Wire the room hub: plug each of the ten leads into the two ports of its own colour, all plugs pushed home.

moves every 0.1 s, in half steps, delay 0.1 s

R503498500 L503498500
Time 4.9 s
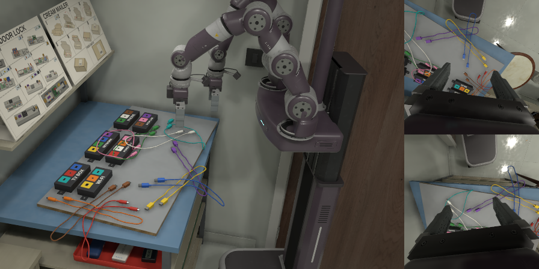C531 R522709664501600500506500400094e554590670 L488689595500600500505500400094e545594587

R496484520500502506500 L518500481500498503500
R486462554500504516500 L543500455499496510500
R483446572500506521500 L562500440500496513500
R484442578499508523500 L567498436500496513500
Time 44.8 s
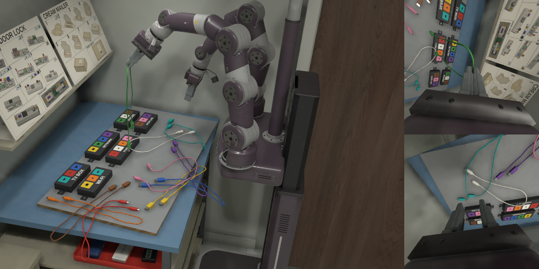C531 R496721702477597507472500404036e552614675 L439657638436576508424436510003e528612589

hold
hold
hold
hold
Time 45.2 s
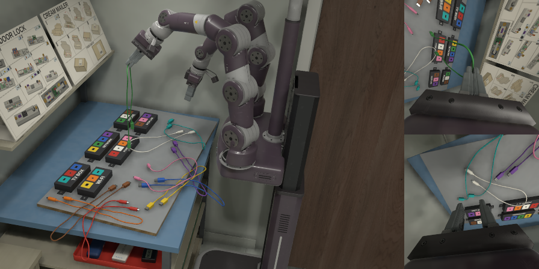C531 R496721702477597507472500404036e552614675 L439657638436576508424436510003e528612589

hold
L507516498501504498500
L514536496500506497500
L525556489500508494500
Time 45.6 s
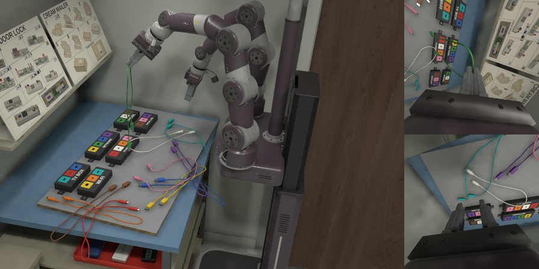C531 R496721702477597507472500404036e552614675 L439658638437577509424436511003e529612589

L536568486499510492500
L548564483498510490500
L560558482499510489500
L568550479498510487500
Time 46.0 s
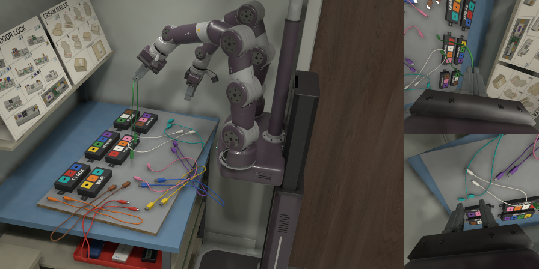C531 R496721702477597507472500404036e552614675 L446672636441580513422440517003e532612585

L572540477498508487500
L575540477496506486500
L573544478495504485500
L572548480494504482500
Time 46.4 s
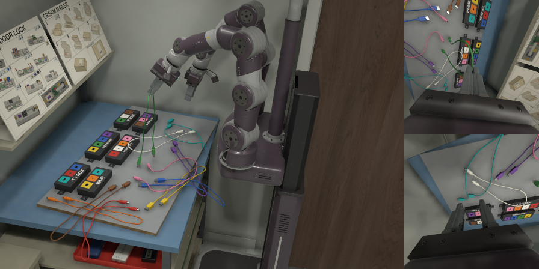C531 R496721702477597507472500404036e552614675 L462682631449585515418447523003e540611579

L568552482494504479500
L565556482494502476500
L564560483492500475500
L561562487491500474500e487496512
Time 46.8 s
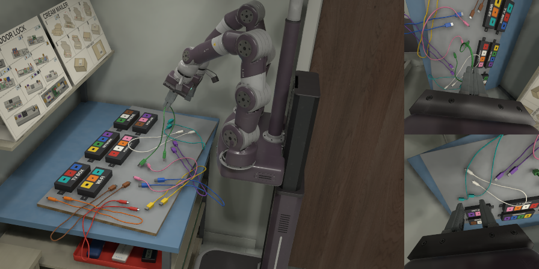C531 R496721702477597507472500404036e552614675 L477694627462592512412460527003e543611576

L560566485492500472500e480496520
Re497500500 L557568485492500472500e474498528
L554568486492500472500
L553568487492500469500
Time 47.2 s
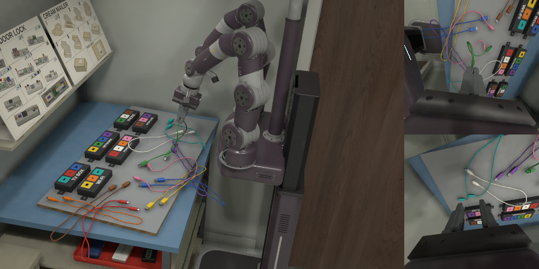C531 R496721702477597507472500404036e551613676 L490709624481598506406480529003e539611581

L550570487492500469500
L546570489492500472500
L540572490494500474500
L537574490494500476500
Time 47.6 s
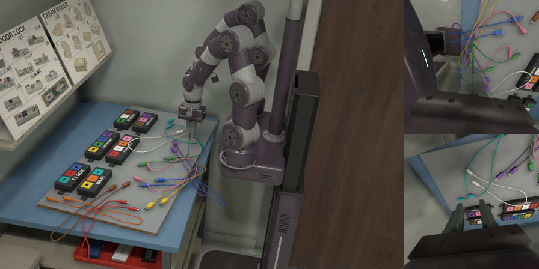C531 R496721702477597507472500404036e551613676 L501725621503600499404503529003e529614590

L532574490496500480500
L526576491496500483500
L523578491496500486500
L522578493496500486500
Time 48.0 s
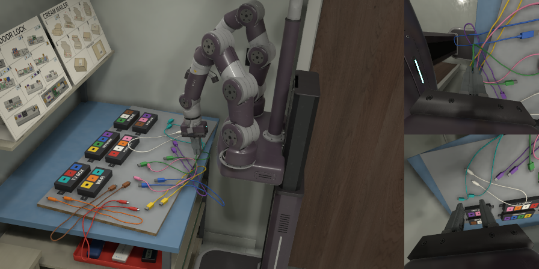C531 R496721702477597507472500404036e551613676 L508742620519598494406520529003e516622603

L519572493498500487500
L515554495499500492500
L510534495498498496500
L505516497
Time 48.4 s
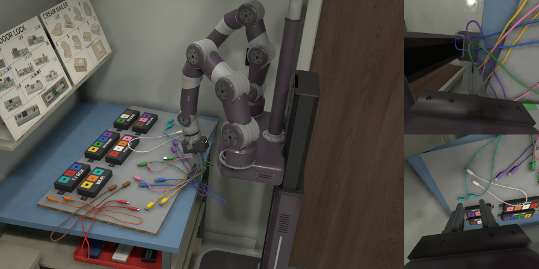C531 R496721702477597507472500404036e551613676 L512758618529595492409530528003e505635613

hold
hold
hold
hold
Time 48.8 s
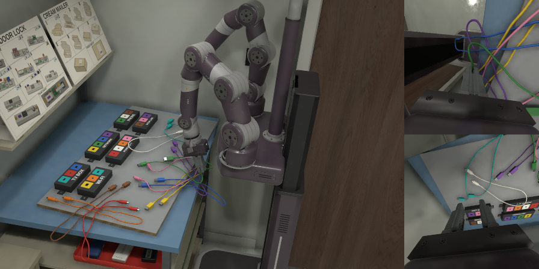C531 R496721702477597507472500404036e551613676 L512760618529595491409531527003e503637615

hold
hold
hold
L501498498500500500515
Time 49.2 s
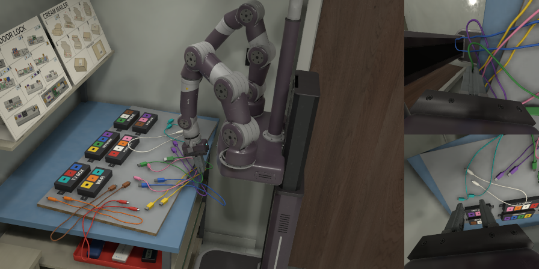C531 R496721702477597507472500404036e551613676 L512760618529595491409531527003e503637615

hold
hold
hold
hold
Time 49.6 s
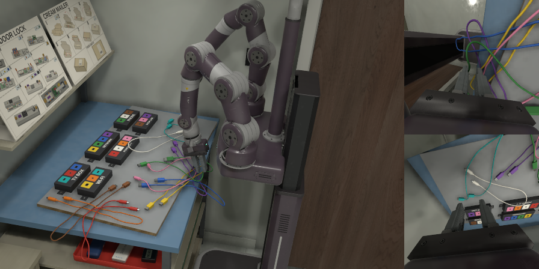C531 R496721702477597507472500404036e551613676 L512760618530595491409531527018e504637614

L494490500
L486476501502502501500
L479458500502500504500
L474444496504500508500
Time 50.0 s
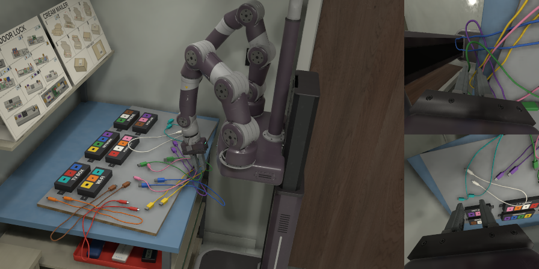C531 R496721702477597507472500404036e551613676 L511757618529595492409530528018e504635613

L475436492504500511500
L478436489502500513518
L482444487502500513500
L485454490502500510500
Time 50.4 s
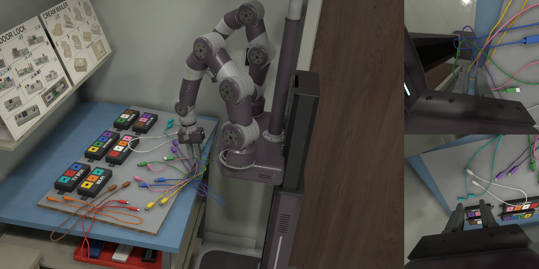C531 R496721702477597507472500404036e551613676 L505744617521598494407522529018e512624603

L490472494500500506500
L497490497
hold
hold
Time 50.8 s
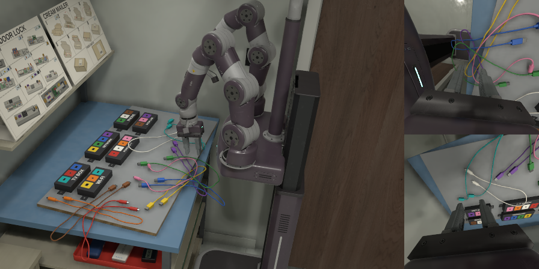C531 R496721702477597507472500404036e551613676 L503737616516599495406517529036e517619598

hold
L489506509502514501500
L478512523503528505500
L473514529503534505500
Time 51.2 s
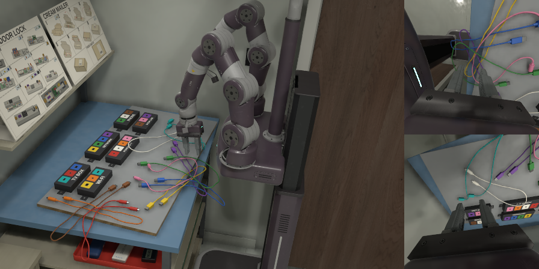C531 R496721702477597507472500404036e551613676 L502738617516599495407517533036e516620599

L473514529505534504500
L474514528505534504500
L474514528505534504500
L474514528505532504500
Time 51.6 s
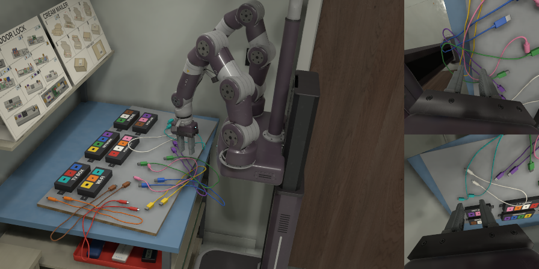C531 R496721702477597507472500404036e551613676 L496742624511599494418513556036e513623605

L474514528506532505500
L474514528506534505500
L473514529506534502500
L474514528506532502500
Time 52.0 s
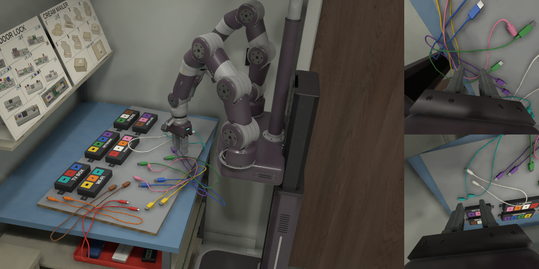C531 R496721702477597507472500404036e551613676 L489745630507600495435508576036e509627609

L474512528506532502500
L475512529506534502500
L475516529506534502500
L474520528506532502500
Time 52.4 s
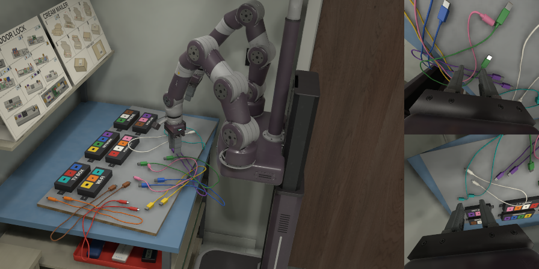C531 R496721702477597507472500404036e551613676 L483748637505600497457505590036e505631613

L475524526506530502500
L483534520506524502500
L491538511504514501500
L496524505503506500500
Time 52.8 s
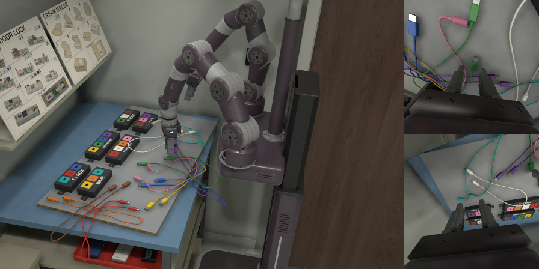C531 R496721702477597507472500404036e551613676 L478754643504600500478501598036e501637618

L500508500
hold
hold
hold
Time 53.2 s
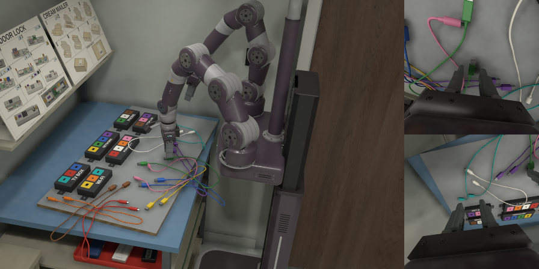C531 R496721702477597507472500404036e551613676 L477758643504600501481500598036e499640619

L491510498500500500489
L483522496
L485526496
L490526497
